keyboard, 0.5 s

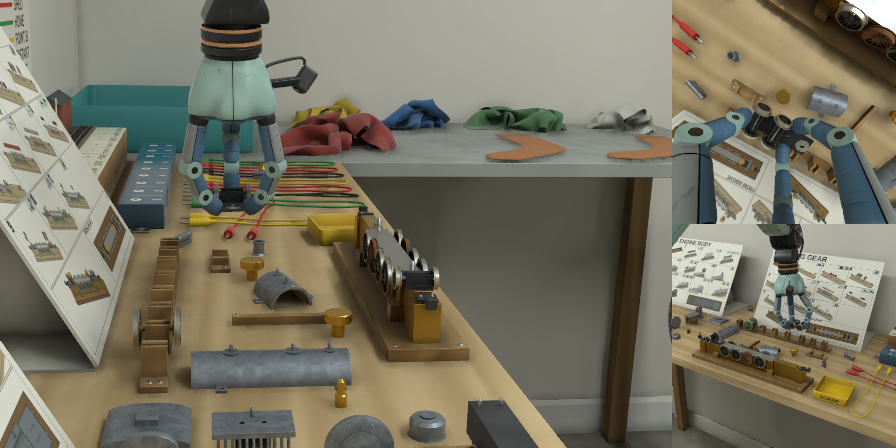R -102 207 977, 0 99 13, 13 13 -98, 43, tips 0 -49 147, 18 8 147, -18 8 148. Base. Camera 304, 1 23 97, 100 -3 0

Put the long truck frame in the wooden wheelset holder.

> a59 f34 s30 x16 thumb 0 4 0 index -3 2 0 middle 2 1 0
